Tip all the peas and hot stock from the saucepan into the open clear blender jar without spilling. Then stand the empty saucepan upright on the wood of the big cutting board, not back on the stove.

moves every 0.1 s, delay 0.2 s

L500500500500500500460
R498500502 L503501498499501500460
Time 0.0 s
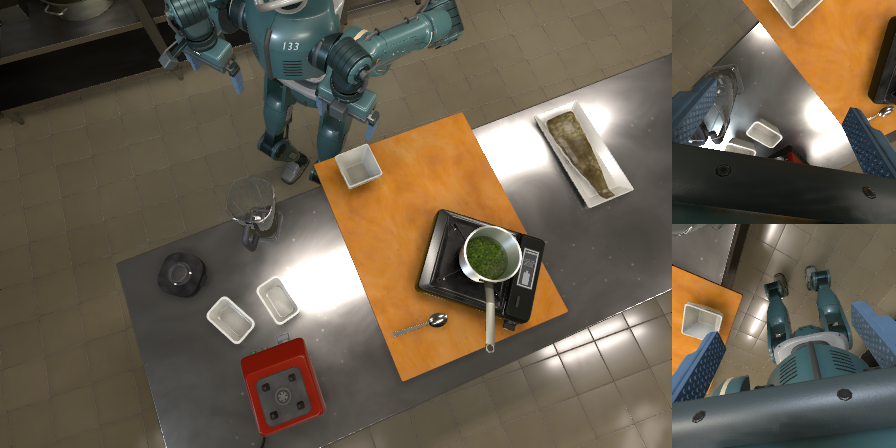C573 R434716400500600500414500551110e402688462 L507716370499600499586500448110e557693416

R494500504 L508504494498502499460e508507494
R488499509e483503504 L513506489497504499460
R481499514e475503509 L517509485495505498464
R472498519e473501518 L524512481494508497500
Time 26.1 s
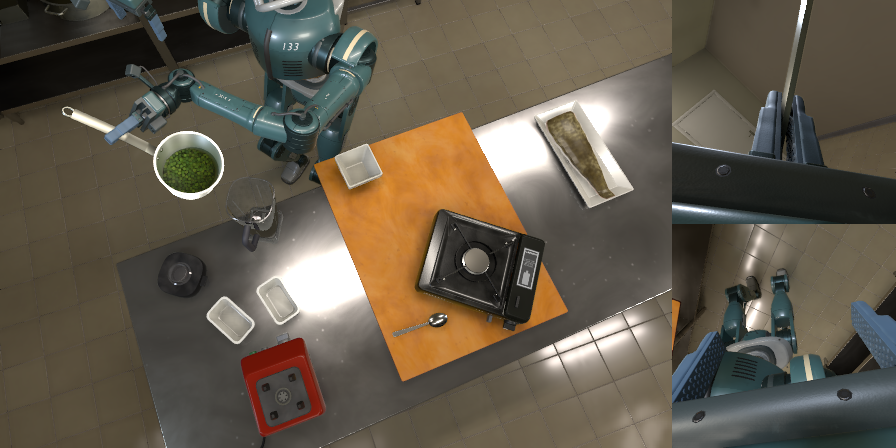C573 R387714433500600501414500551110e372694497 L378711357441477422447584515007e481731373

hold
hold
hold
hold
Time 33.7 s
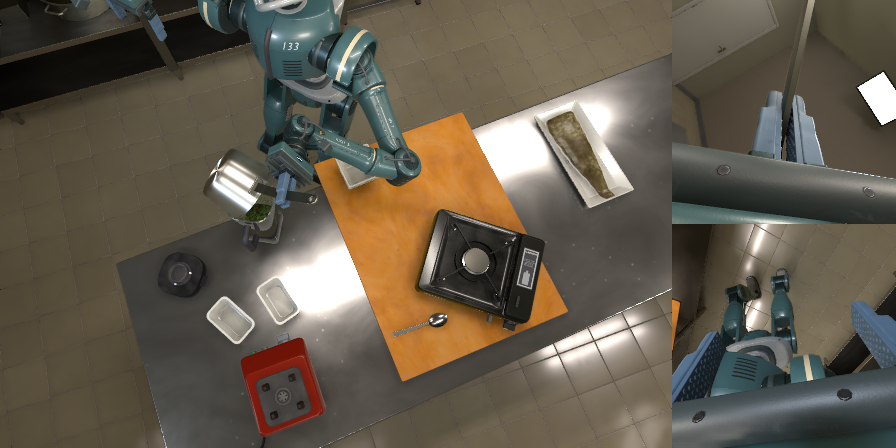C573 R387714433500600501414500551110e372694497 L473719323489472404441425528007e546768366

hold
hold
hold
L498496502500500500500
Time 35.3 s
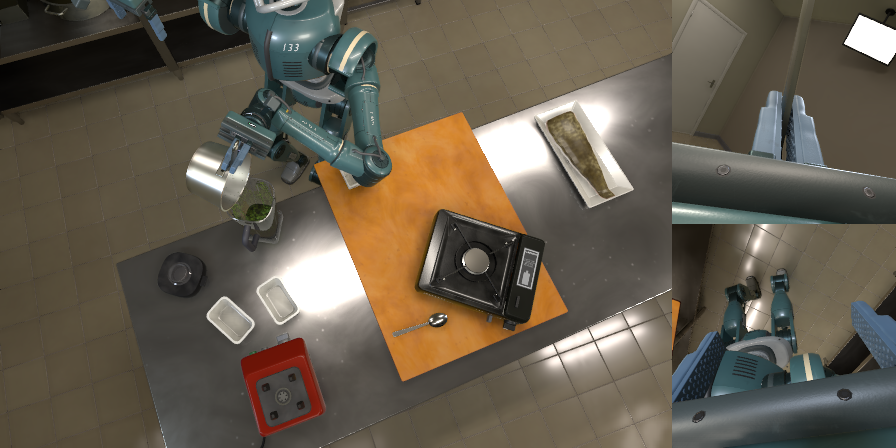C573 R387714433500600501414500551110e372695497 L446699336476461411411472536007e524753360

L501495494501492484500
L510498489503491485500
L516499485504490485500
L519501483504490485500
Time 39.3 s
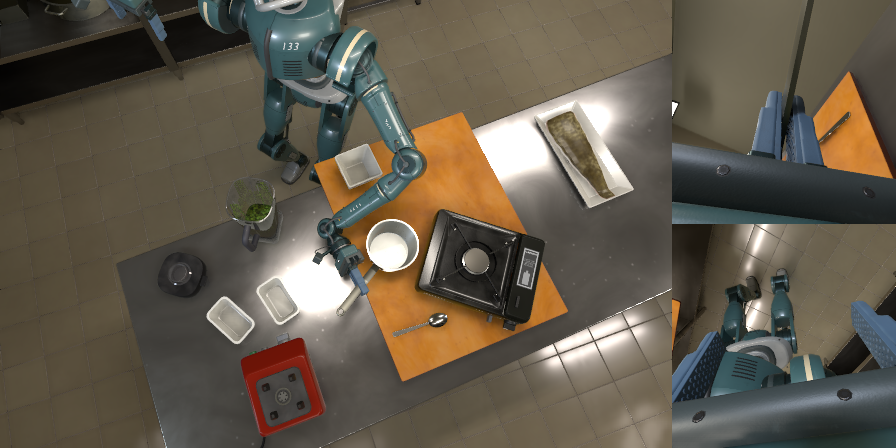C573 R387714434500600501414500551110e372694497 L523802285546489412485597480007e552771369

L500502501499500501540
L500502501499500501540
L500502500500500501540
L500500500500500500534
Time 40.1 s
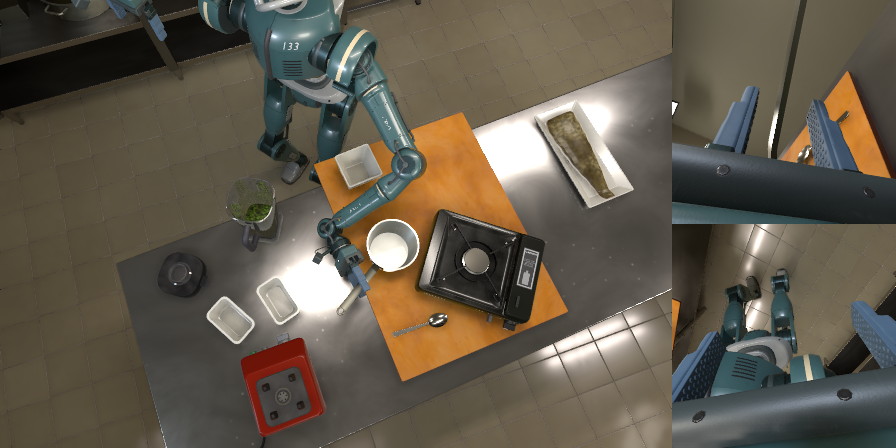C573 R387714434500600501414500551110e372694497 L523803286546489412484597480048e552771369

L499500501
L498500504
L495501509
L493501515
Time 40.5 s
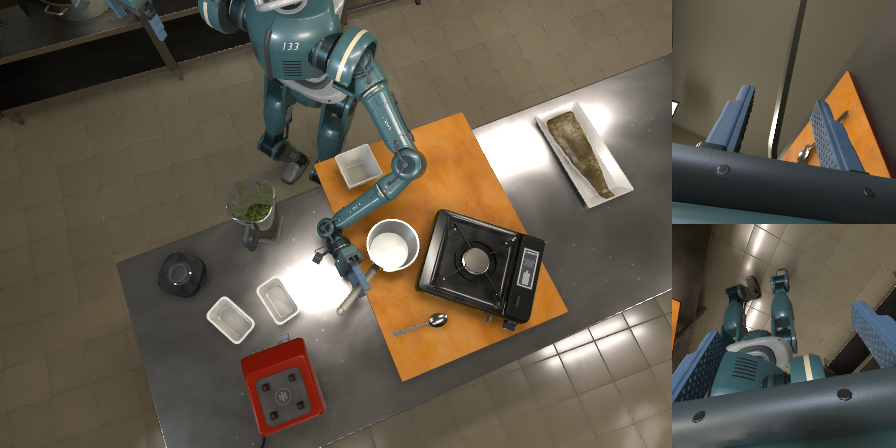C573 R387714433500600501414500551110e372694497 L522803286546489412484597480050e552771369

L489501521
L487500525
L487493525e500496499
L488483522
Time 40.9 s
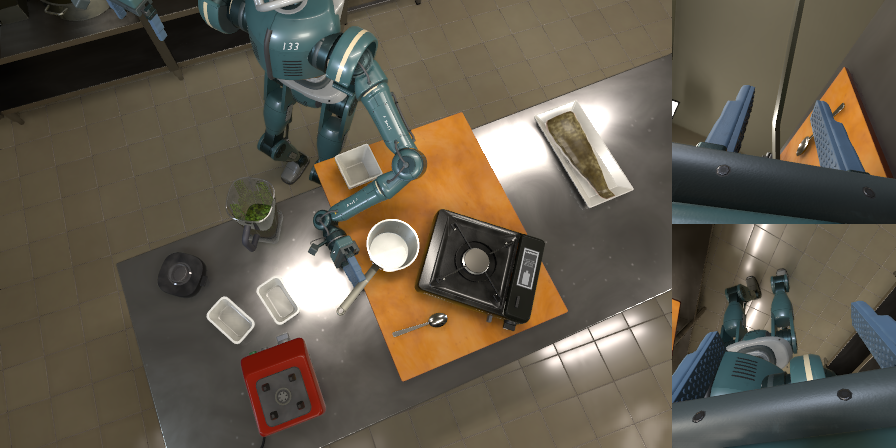C573 R387714433500600501414500551110e372694497 L519803293546489412484597480050e552772370

L491472517
L493467512
L495467509
L497472507
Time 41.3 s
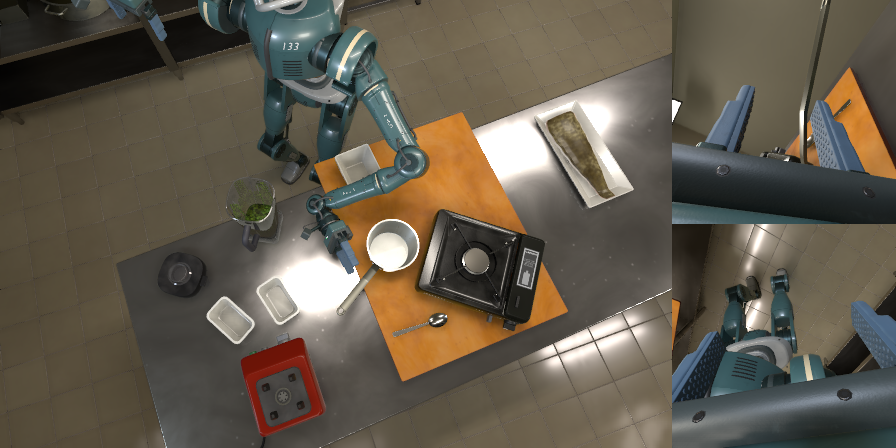C573 R387714433500600501414500551110e372694497 L514795302546489412484597480050e554769370

L498480505
L498487503
L499493501
hold
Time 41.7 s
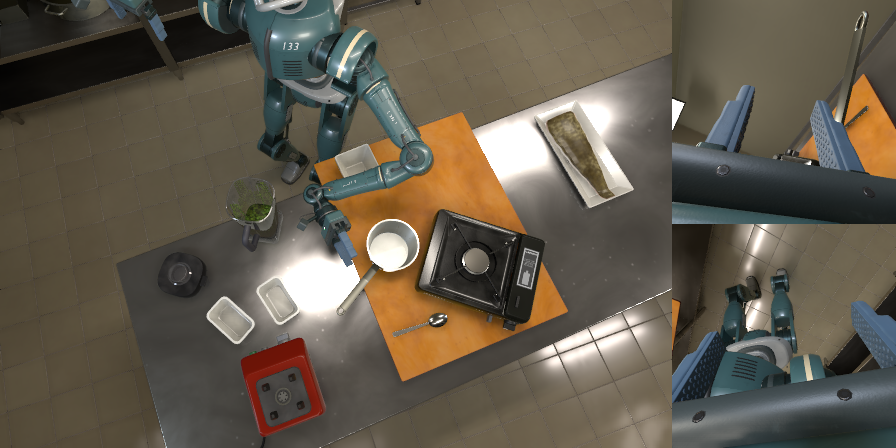C573 R387714434500600501414500551110e372694497 L513784305546489412484597480050e556765371

L500500500
hold
hold
hold
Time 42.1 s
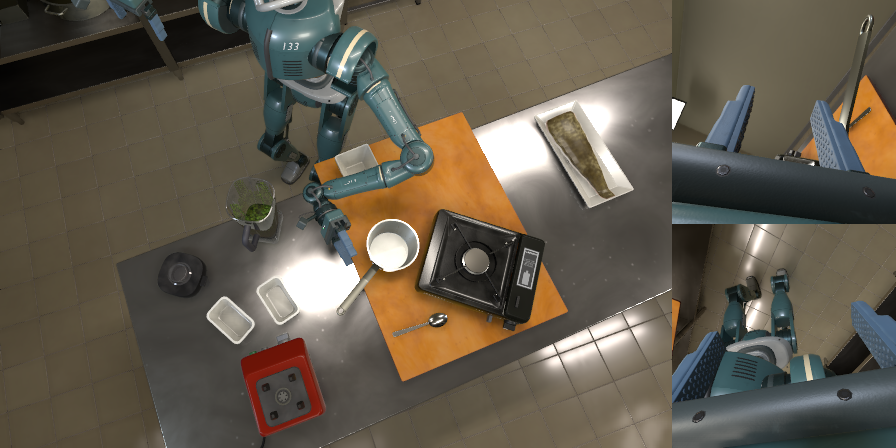C573 R387714433500600501414500551110e372694497 L513783305546489412484597480050e557765371

hold
L499501500
hold
hold
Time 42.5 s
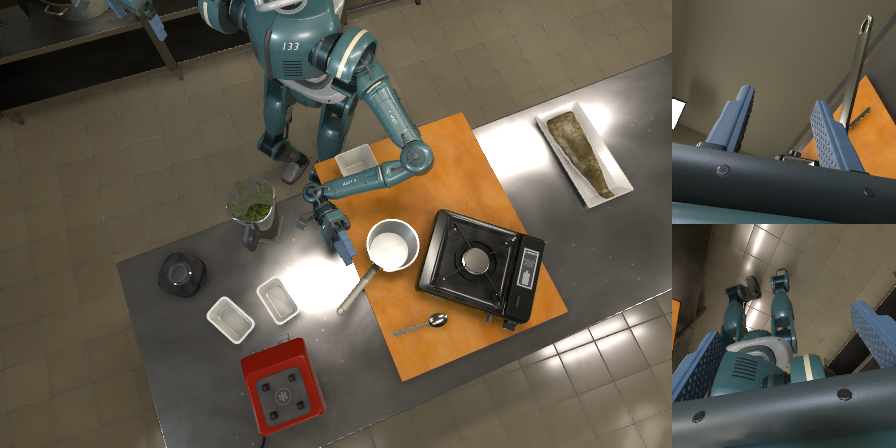C573 R387714433500600501414500551110e372694497 L513783305546489412484597480050e556765371

hold
hold
hold
hold
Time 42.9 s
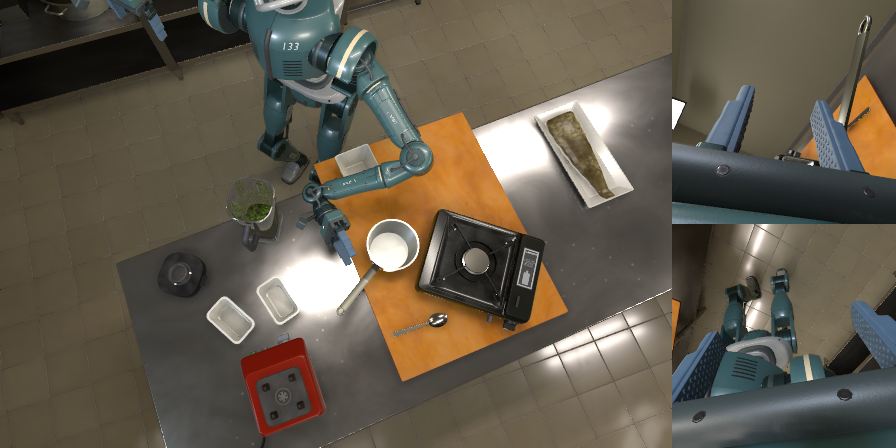C573 R387714433500600501414500551110e372694497 L512783305546489412484597480050e556765370

hold
hold
hold
hold
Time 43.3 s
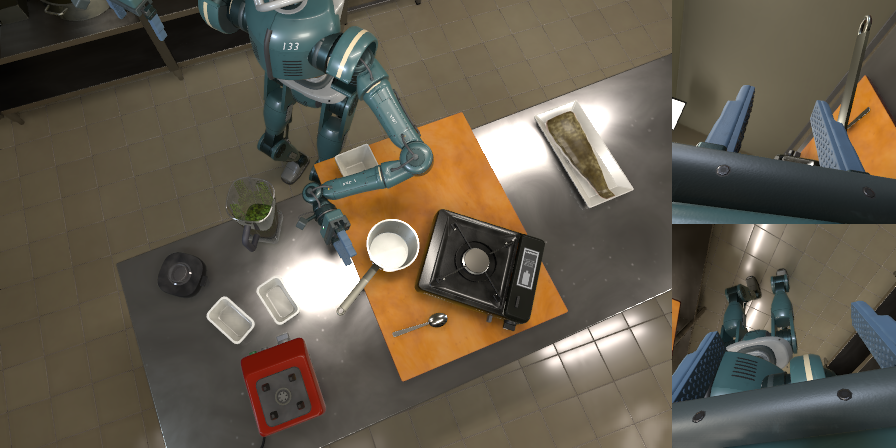C573 R387714433500600501414500551110e372694497 L512783305546489412484597480050e556765370

hold
hold
hold
hold
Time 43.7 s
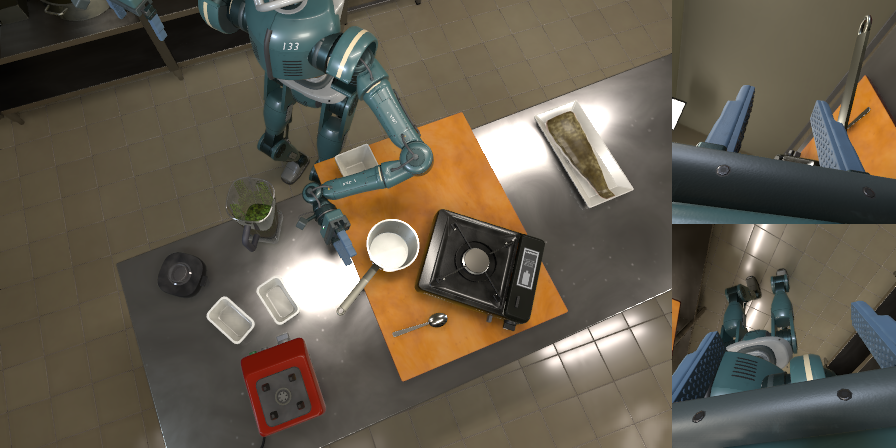C573 R387714433500600501414500551110e372694497 L512783305546489412484597480050e556765370

hold
hold
hold
hold
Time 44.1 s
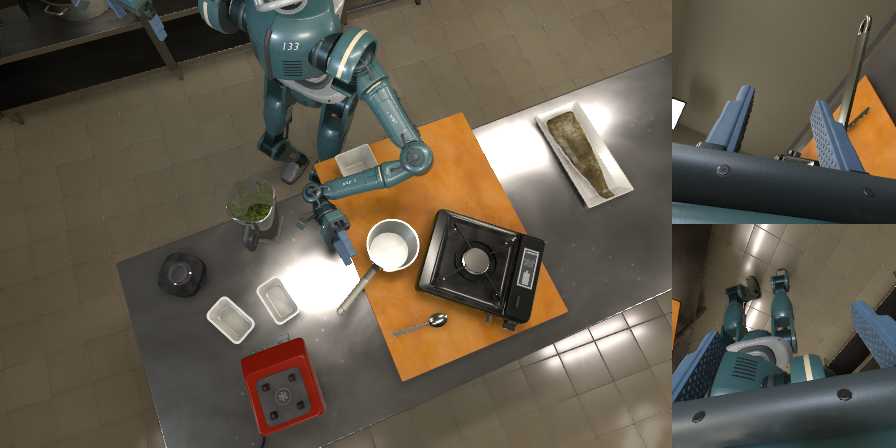C573 R387714433500600501414500551110e372694497 L512783305546489412484597480050e556765370

done
